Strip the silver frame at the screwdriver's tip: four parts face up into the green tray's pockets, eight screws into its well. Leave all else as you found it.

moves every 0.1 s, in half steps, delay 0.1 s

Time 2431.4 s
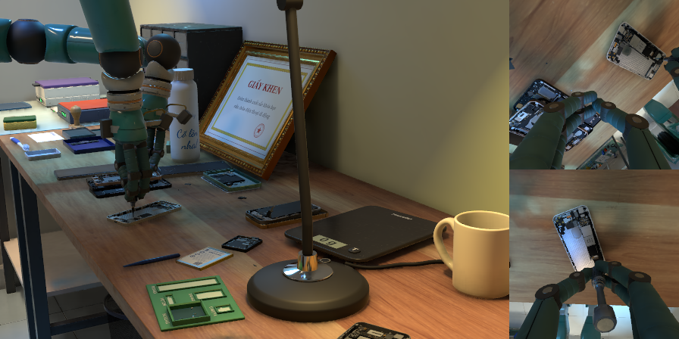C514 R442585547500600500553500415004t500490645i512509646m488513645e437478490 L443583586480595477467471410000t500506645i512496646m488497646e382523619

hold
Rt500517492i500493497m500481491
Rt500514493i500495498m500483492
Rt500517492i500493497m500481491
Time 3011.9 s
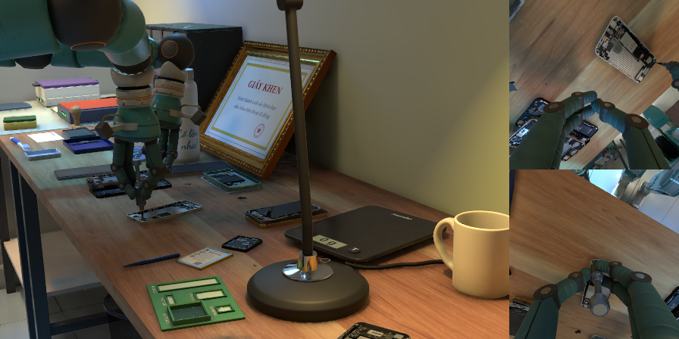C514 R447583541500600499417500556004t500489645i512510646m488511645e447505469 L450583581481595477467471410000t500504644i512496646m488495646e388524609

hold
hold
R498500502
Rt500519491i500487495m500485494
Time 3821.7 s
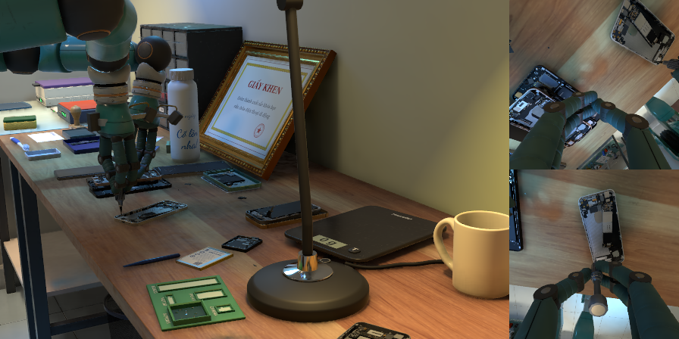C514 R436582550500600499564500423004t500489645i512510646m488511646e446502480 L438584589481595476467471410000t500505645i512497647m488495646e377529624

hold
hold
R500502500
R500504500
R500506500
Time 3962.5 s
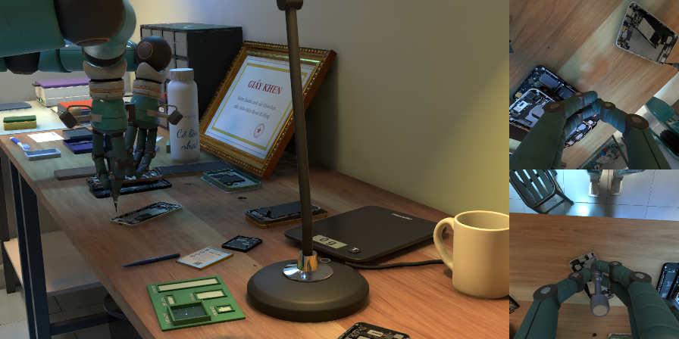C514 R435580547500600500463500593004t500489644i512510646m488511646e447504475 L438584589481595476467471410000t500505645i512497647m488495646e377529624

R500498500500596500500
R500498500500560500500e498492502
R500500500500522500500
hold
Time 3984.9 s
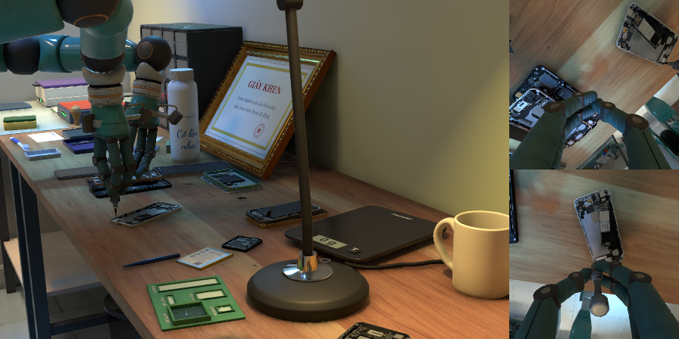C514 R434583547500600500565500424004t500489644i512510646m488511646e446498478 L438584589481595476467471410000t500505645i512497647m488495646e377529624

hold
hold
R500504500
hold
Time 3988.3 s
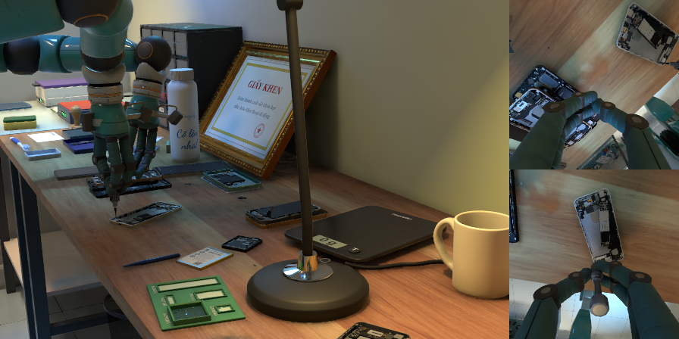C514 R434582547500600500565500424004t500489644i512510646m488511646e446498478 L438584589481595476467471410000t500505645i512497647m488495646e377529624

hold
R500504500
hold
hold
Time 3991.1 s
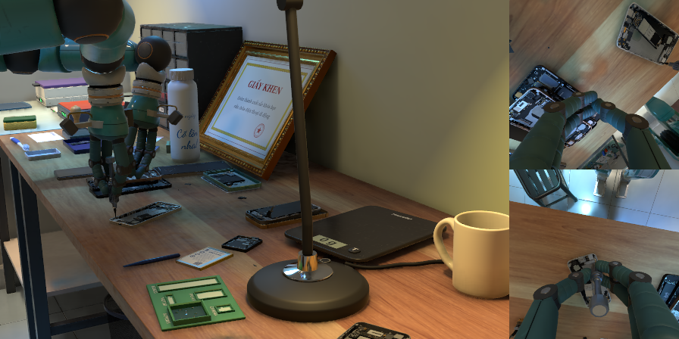C514 R435582546500600500429500570004t500489644i512510646m488511646e447503475 L438584589481595476467471410000t500505645i512497647m488495646e377529624

R502504500498438500500
R502504500
hold
R502504500500500500500
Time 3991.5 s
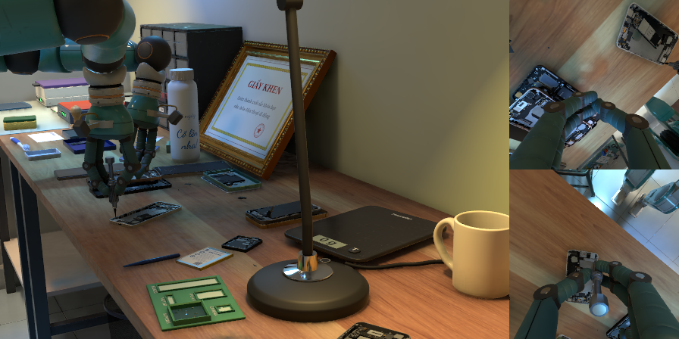C514 R435582546500600500408500540004t500489644i512510646m488511646e447503475 L438584589481595476467471410000t500505645i512497647m488495646e377529624

hold
R500504500500496500500
R500504500500472500500
R502504500500442500500
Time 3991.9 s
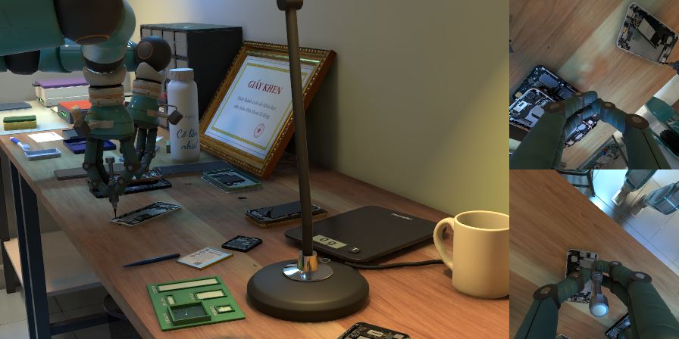C514 R435582546500600500405500532004t500489644i512510646m488511646e447504475 L438584589481595476467471410000t500505645i512497647m488495646e377529624

R502504502498418500500t500520489i500486494m500482492e500502502
R500504502498404500500
R500504502500396500500
R500504502500396500500e500500500
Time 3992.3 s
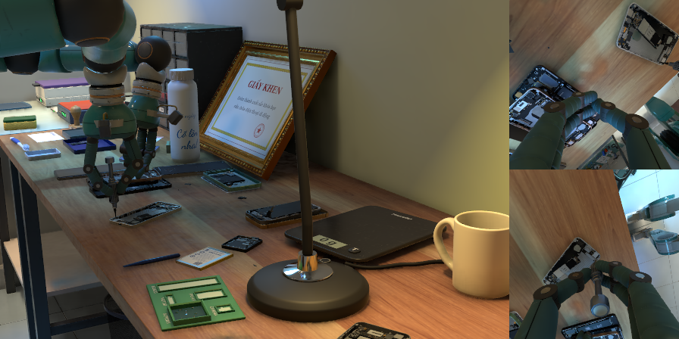C514 R435582547500600500403500476004t500489644i512510646m488511646e447504476 L438584589481595476467471410000t500505645i512497647m488495646e377529624

R500504502498396500500
R500504502498396500500
R498504500500396500500
R498504500500404500500e500500500
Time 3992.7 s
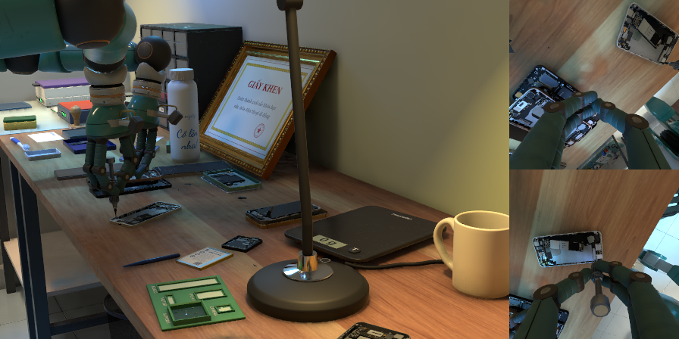C514 R435582547500600499446499416004t500490644i512510646m488511646e447505476 L438584589481595476467471410000t500505645i512497647m488495646e377529624

R500504500500438500500
R500504500500476500500
hold
hold
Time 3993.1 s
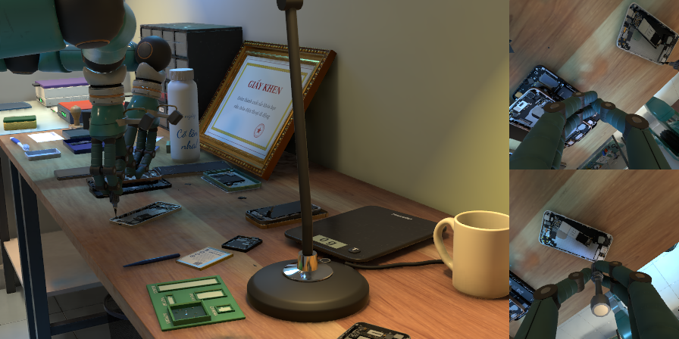C514 R435582547500600500481500402004t500490644i512510646m488511646e447505476 L438584589481595476467471410000t500505645i512497647m488495646e377529624

hold
hold
hold
hold
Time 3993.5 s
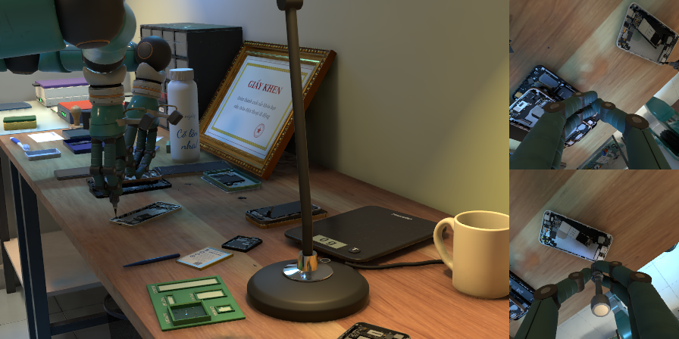C514 R435582547500600500481500402004t500490644i512510646m488511646e447505476 L438584589481595476467471410000t500505645i512497647m488495646e377529624

hold
hold
hold
hold
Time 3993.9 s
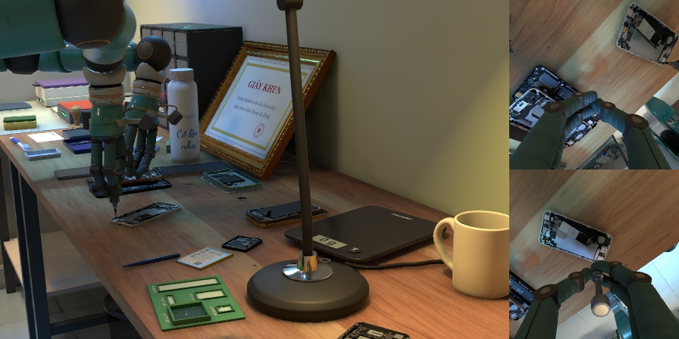C514 R435582547500600500481500402004t500490644i512510646m488511646e447505476 L438584589481595476467471410000t500505645i512497647m488495646e377529624

hold
R500502500
R500500500
hold
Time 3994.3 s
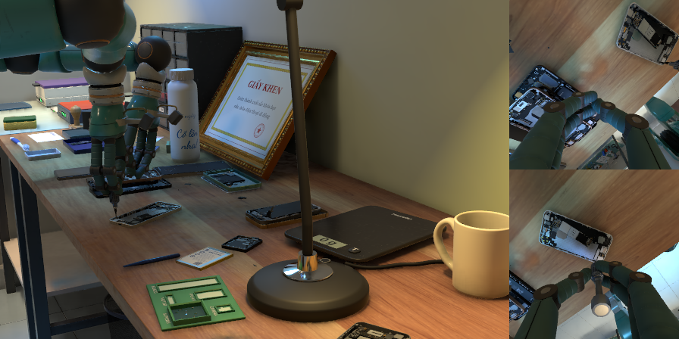C514 R435582547500600500481500402004t500490644i512510646m488511646e447505476 L438584589481595476467471410000t500505645i512497647m488495646e377529624

R500498500
R500494500
R500492500
R500490502
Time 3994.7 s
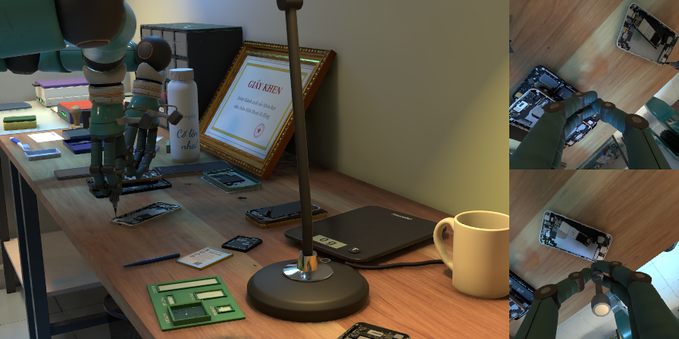C514 R435581547500600500481500402004t500490644i512510646m488511646e447504476 L438584589481595476467471410000t500505645i512497647m488495646e377529624

R500490502500506500500
R502492500500542500500
R502498498500580500500
R502500498500598500500e500494498
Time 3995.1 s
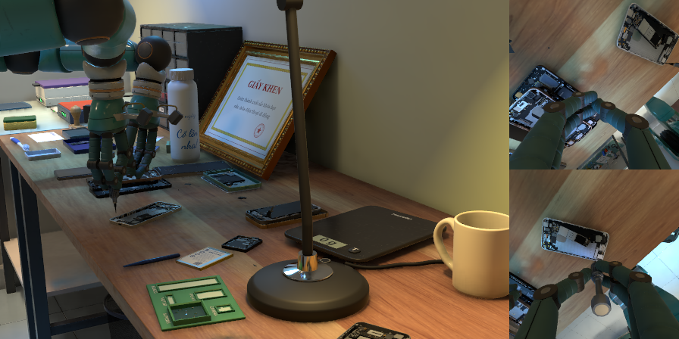C514 R435580547500600500453500412004t500490644i512510646m488511646e447504476 L438584589481595476467471410000t500505645i512497647m488495646e377529624

R502500498500602500500
R502500498500604500500
R500500498500604500500e500496498
R500500498500602500500
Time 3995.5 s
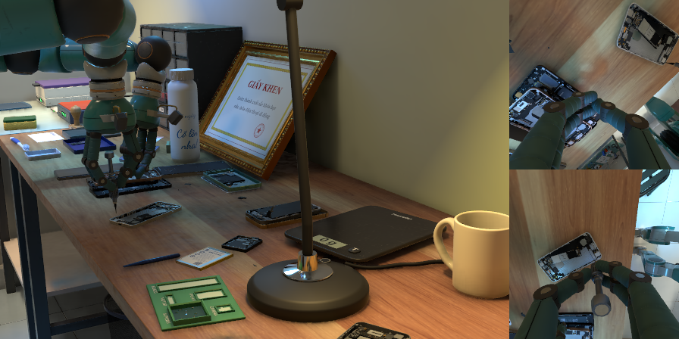C514 R435580547500600499408500460004t500490644i512510646m488511646e447503475 L438584589481595476467471410000t500505645i512497647m488495646e377529624

R500500498500602500500e498492502
R500500498500602500500
R500500498502602500500
R498500498500602500500e498492502
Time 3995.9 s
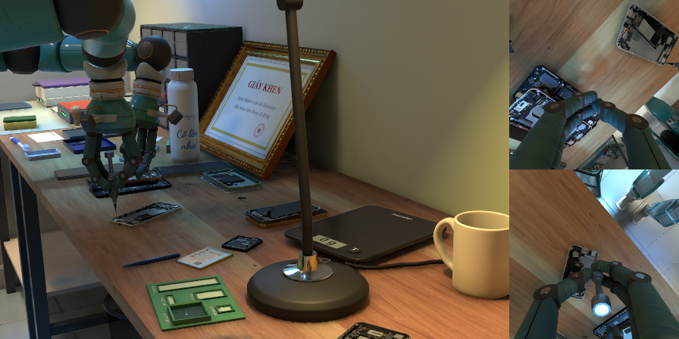C514 R435580546500600500409500542004t500490644i512510646m488511646e446502475 L438584589481595476467471410000t500505645i512497647m488495646e377529624

R498500498500604500500
R498498500500604500500
R498502498500602500500e500494498
R498500500500602500500
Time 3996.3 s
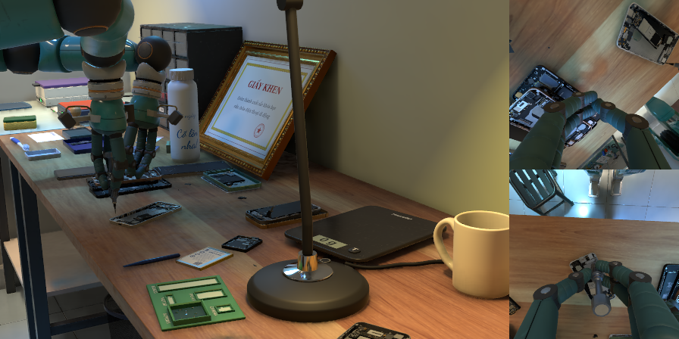C514 R434580546499600500463500593004t500490644i512510646m488511646e446500475 L438584589481595476467471410000t500505645i512497647m488495646e377529624

R498500500500596500500
R500498500500562500500
hold
R500500500
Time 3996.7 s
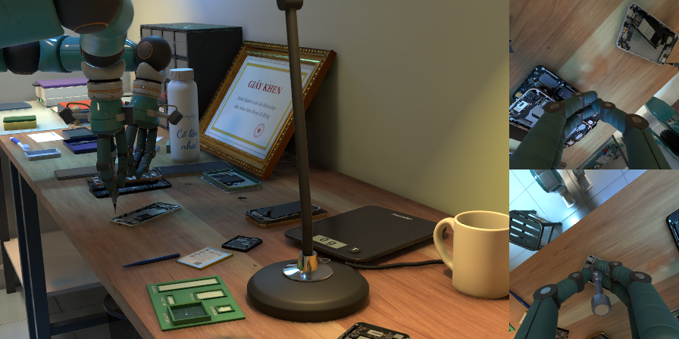C514 R434580546499600500508500600004t500490644i512510646m488511646e446500475 L438584589481595476467471410000t500505645i512497647m488495646e377529624

hold
R500500500500508500500
R498500500500544498500t500519490i500485493m500481491e498490502
R498500500500582498500
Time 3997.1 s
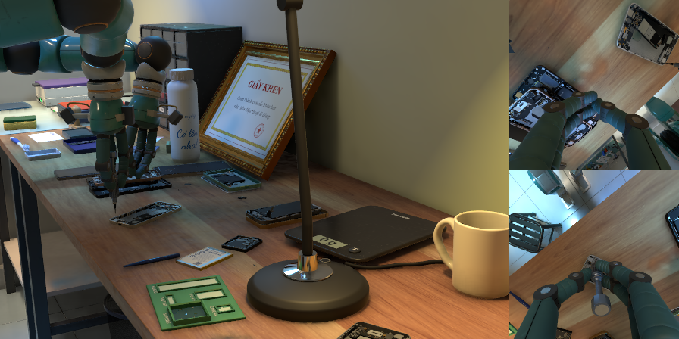C514 R434580546500600500514500599004t500490644i512510646m488511646e446500475 L438584589481595476467471410000t500505645i512497647m488495646e377529624

R498500502500602500500
R498498502502606500500e498490500
R498500502502606500500
R500498502502606500500e497490507
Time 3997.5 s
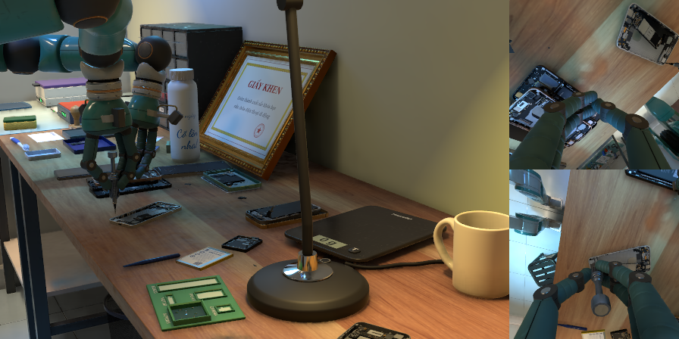C514 R434580546500600500577500564004t500489644i512510646m488511646e446498476 L438584589481595476467471410000t500505645i512497647m488495646e377529624

R500502500500608500500
R500498502500608500500e497488507
R500500502500606500500
R503500504502606500500
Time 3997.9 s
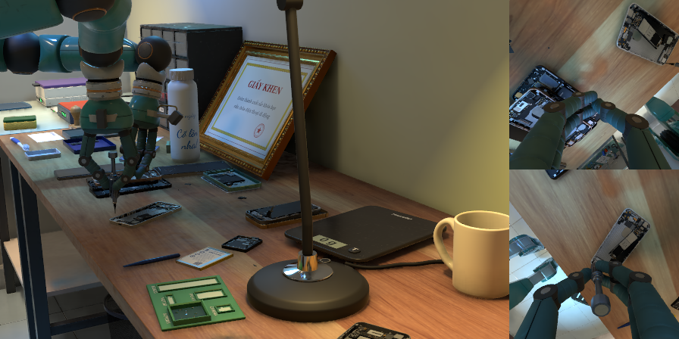C514 R434580547500600499600500490004t500489644i512510646m488511646e445496477 L438584589481595476467471410000t500505645i512497647m488495646e377529624

R502500502502606500500e499492504
R502500502500600500500
R500502502500564500500
R498506502
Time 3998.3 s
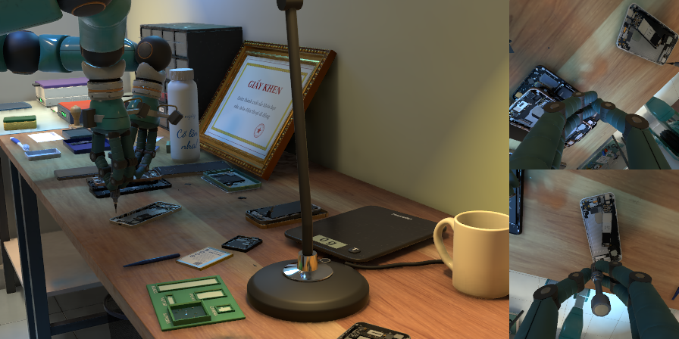C514 R434580547500600500566500425004t500489644i512510646m488511646e445495478 L438584589481595476467471410000t500505645i512497647m488495646e377529624

R500510500
R500510500
R500506500500500500500
R500504500
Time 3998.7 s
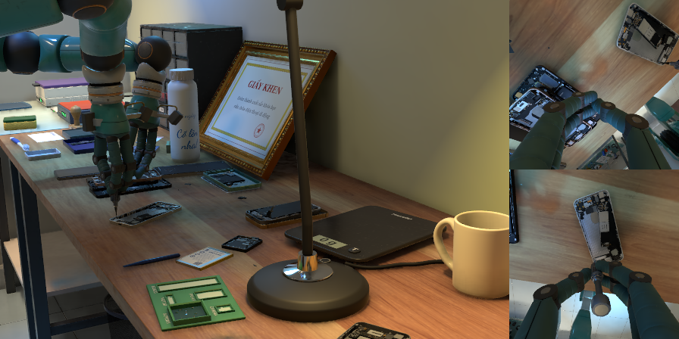C514 R434582547500600500565500424004t500489644i512510646m488511646e445496479 L438584589481595476467471410000t500505645i512497647m488495646e377529624

R500504498
R500504498
R500502500
hold
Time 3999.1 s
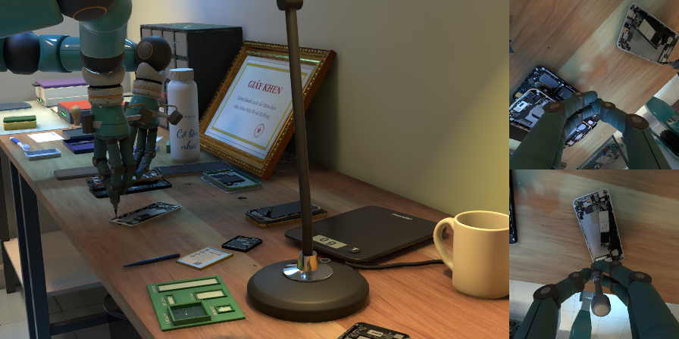C514 R434583547500600500565500424004t500489644i512510646m488511646e445496479 L438584589481595476467471410000t500505645i512497647m488495646e377529624

hold
hold
hold
hold
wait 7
